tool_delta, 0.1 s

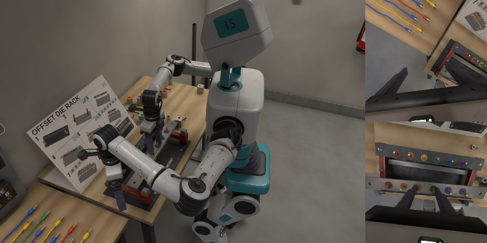R -132 865 885, -1 100 0, 40 0 92, 61. L -229 812 609, 0 100 0, -26 0 96, 128. Base. Camera 1004, -1 63 77, 100 1 0

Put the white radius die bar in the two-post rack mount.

R499502522500500500490 L500500500 B500500500
